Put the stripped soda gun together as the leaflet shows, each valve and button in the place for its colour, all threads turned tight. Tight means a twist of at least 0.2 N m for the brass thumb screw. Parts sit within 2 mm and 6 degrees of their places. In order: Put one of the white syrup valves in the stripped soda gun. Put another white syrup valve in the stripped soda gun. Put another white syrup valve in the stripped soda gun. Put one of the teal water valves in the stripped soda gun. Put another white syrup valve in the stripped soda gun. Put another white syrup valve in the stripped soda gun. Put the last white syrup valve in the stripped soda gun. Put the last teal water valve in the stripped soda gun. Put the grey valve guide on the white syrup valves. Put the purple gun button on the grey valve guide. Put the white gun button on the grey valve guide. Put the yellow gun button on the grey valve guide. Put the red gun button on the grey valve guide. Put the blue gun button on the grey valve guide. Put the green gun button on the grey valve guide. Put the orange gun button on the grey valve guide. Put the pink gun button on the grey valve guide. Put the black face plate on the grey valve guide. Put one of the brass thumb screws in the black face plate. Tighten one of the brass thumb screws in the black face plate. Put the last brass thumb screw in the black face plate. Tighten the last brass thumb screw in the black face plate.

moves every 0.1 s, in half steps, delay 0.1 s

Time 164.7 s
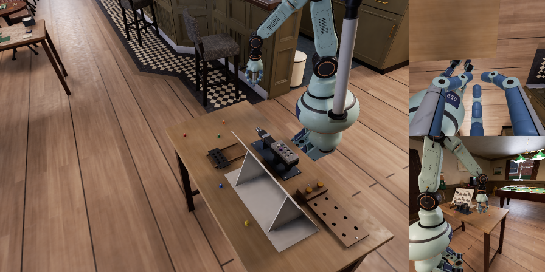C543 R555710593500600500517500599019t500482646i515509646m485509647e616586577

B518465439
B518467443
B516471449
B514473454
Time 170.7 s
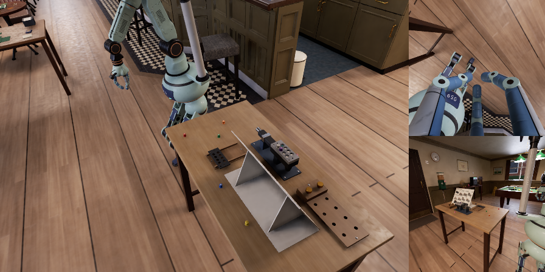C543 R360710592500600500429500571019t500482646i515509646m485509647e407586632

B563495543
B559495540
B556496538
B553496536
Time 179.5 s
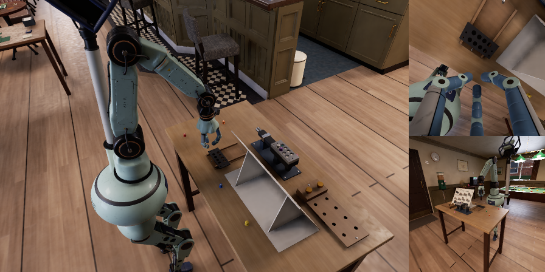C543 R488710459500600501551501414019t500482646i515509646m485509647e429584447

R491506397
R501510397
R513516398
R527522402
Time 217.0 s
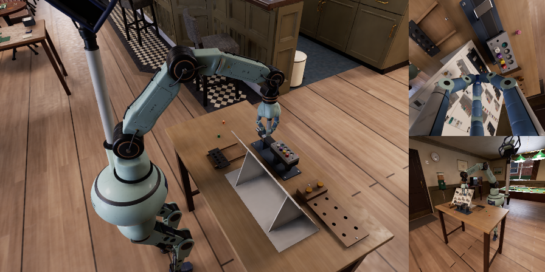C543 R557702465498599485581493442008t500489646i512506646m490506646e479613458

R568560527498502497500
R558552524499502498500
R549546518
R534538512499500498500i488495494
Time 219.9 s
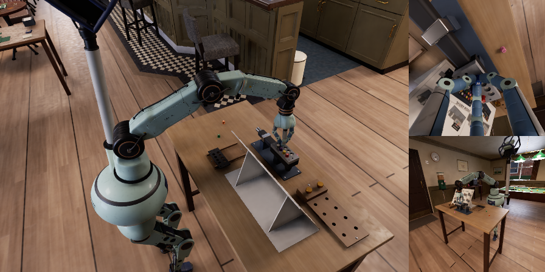C543 R573722472499599483580491441008t500490646i512507646m489506646e493636463

R500488500
R500490500
Rt501507497i488493493
hold
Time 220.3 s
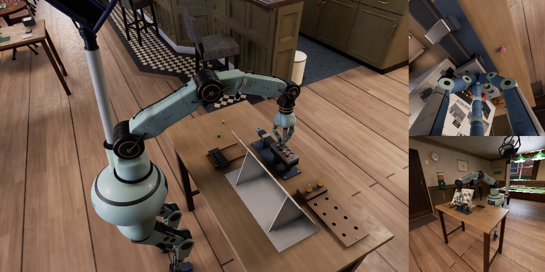C543 R573721472499599483580491441008t500490646i512507646m489506646e493635463

hold
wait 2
R500502497
R500504497
R500506497
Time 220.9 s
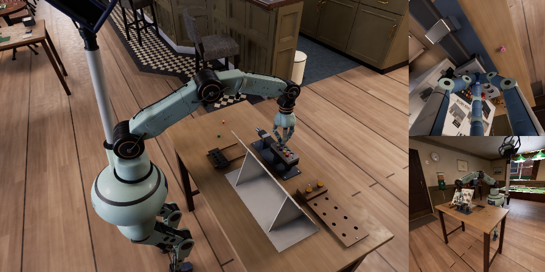C543 R574721472499599483580491441008t500489646i512507646m489506646e493635462

R500506497
R499506498
R500506500
R500504503
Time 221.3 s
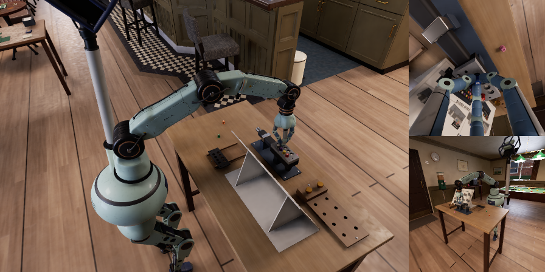C543 R573722472498599483580491441008t500489646i512507646m489506646e493635462

R501502504
hold
R501502502
R500504500
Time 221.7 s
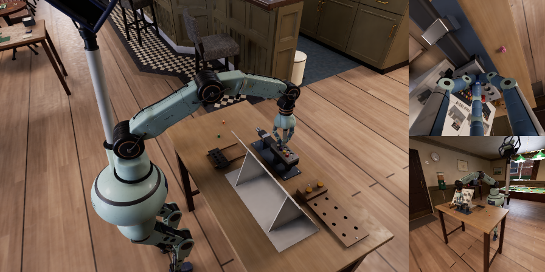C543 R574722472499599483580491441008t500489646i512507646m489506646e493636463

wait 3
Ri489494494
hold
hold
R500496500
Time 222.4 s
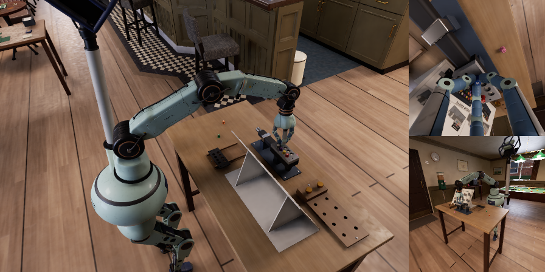C543 R573723472499599483580491441008t500489646i512506646m489506646e493636463

R500490500
R502488499
R500490497
R499494498
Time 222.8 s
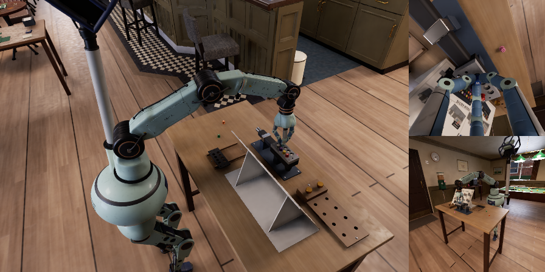C543 R574721472499599483580491441008t500489646i512506646m489506646e493635462

hold
hold
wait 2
R500500497
R500500493
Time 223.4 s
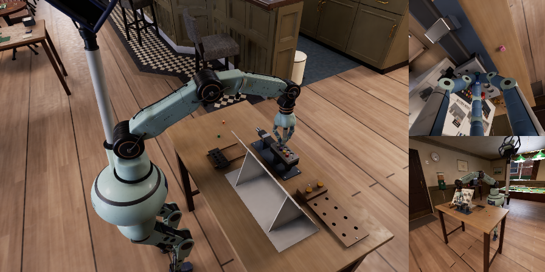C543 R573720472499599483580491441008t500489646i512506646m489506646e493635462

R500502493
R500504497
R500506500
R500506500
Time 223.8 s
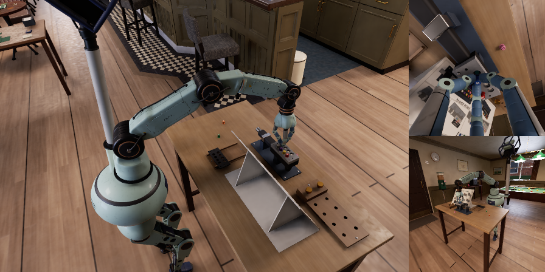C543 R573721471499599483580491441008t500489646i512506646m489506646e493635462

R500504500
R500502503
R501502504
hold
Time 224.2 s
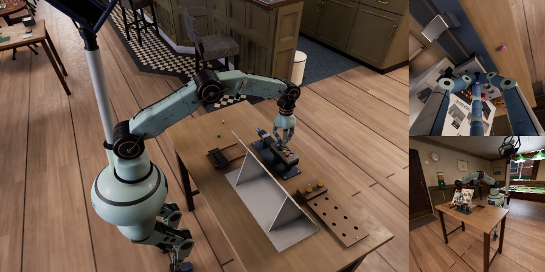C543 R573722471499599483580491441008t500489646i512506646m489506646e493635462

R500502500
hold
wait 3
Rt500504498i495497498m506498498
Rt500501500i499500500m501500500
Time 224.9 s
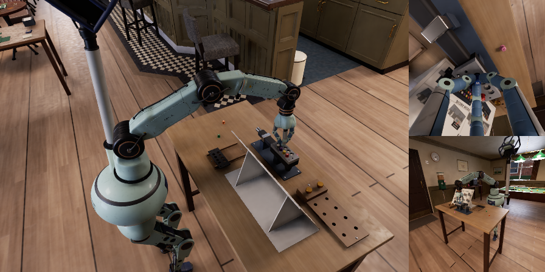C543 R573722471499599483580491441008t500489646i512506646m489506646e493635462

Rt500498500i502501500m498501500
Rt500496500i503502500m496501500
Rt500496499i503502499m497501499
Rt500496500
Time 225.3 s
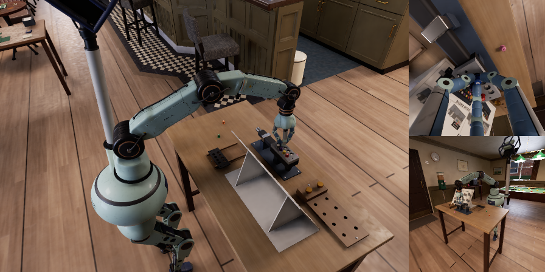C543 R573722471499599483580491441015t500486647i515508646m486507647e493635462

Rt500497500i499500500m499501500
Ri500500501
hold
hold
R503504500
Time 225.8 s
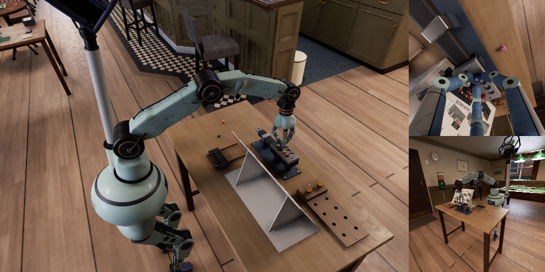C543 R573722471499599483580491441019t500482646i516509647m485508646e493635462

Rm499501500
hold
hold
Rt500505500i495497500m504498500
Rm504498500
